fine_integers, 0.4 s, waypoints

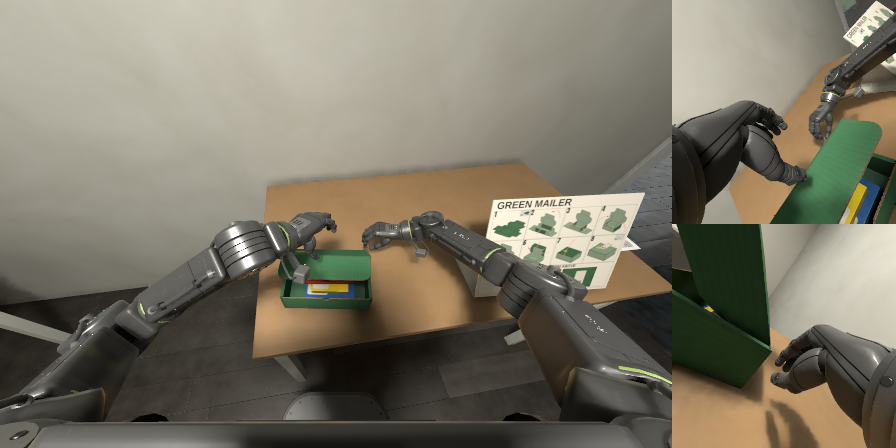R 559 -108 63, -1 49 -87, 20 86 47, 9, tips 13 28 105, 17 50 106, 3 51 105, -10 51 102, -23 52 92. L 431 26 260, 22 -29 -93, -83 46 -33, 59, tips 12 -3 105, 18 -74 105, 4 -74 105, -11 -75 102, -22 -74 92. Base. Head 0 49. Camera 133 0 662, 66 0 -75, 0 -100 0
55909,-10797,6334,-3005,-29732,-7688,950,1264,2846,10452,1720,5047,10558,293,5066,10502,-1045,5076,10235,-2337,5201,9187,43103,2614,25990,-15121,26423,-5610,5854,1217,-328,10465,1791,-7446,10532,370,-7439,10507,-1071,-7495,10240,-2248,-7377,9200,0,0,0,-11,8509

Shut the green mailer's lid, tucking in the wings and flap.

54762,-9237,5613,-3027,-29771,-7673,973,1261,2811,10491,1718,5042,10559,308,5107,10582,-1046,5074,10238,-2340,5198,9189,42058,-5616,23881,-16951,25242,-5175,5850,1220,-337,10467,1789,-7461,10532,369,-7453,10509,-1072,-7510,10241,-2268,-7685,9103,-1,-1,-1,-14,8510
